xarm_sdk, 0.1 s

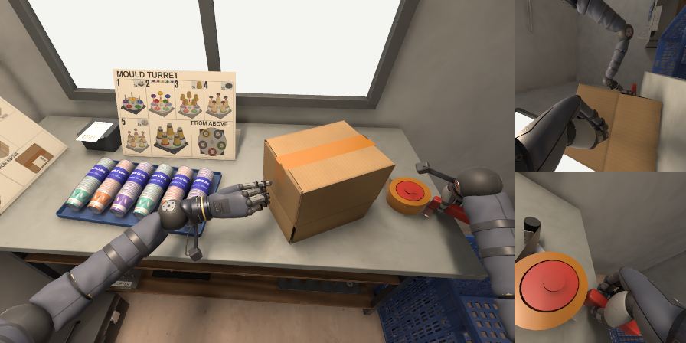R 579 -504 826, 0 -11 -99, 78 -62 7, 16, tips 15 30 125, 20 62 125, 4 61 125, -12 60 120, -28 58 109. L 510 12 892, 61 -69 -39, 37 69 -63, 0, tips 15 -39 125, 21 -51 126, 4 -51 125, -12 -51 122, -28 -90 109. Base. Head 4 46. Camera 131 5 1391, 70 4 -72, 6 -100 0
right.set_servo_cartesian([578.8, -503.5, 825.9, 176.2, 4.8, 51.3])
right.set_gripper_position(144)
right.move_thumb(15.1, 30.0, 124.5)
right.move_index(20.5, 61.6, 125.2)
right.move_middle(4.3, 60.9, 125.1)
right.move_ring(-12.0, 59.9, 120.4)
right.move_little(-27.6, 58.3, 109.2)
left.set_servo_cartesian([510.4, 11.6, 892.2, -122.1, 42.4, -161.0])
left.set_gripper_position(0)
left.move_thumb(15.0, -39.5, 125.0)
left.move_index(21.0, -51.1, 125.9)
left.move_middle(4.0, -50.8, 125.4)
left.move_ring(-12.1, -51.1, 121.8)
left.move_little(-27.9, -90.2, 108.9)
base.move(0.0, 0.0, 0.0)
head.move(3.5, 45.8)

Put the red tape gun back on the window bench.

right.set_servo_cartesian([562.6, -495.1, 821.7, 177.1, 3.5, 39.8])
right.set_gripper_position(11)
right.move_thumb(16.1, 59.5, 112.6)
right.move_index(20.1, 48.1, 120.2)
right.move_middle(4.8, 53.8, 122.2)
right.move_ring(-11.7, 56.9, 119.5)
right.move_little(-27.1, 57.2, 108.9)
left.set_servo_cartesian([510.2, 11.7, 892.3, -122.0, 42.4, -161.0])
left.move_thumb(16.5, -51.9, 120.0)
left.move_index(20.5, -44.1, 122.9)
left.move_middle(4.0, -47.3, 123.9)
left.move_ring(-12.1, -51.8, 121.8)
left.move_little(-27.7, -90.3, 109.0)
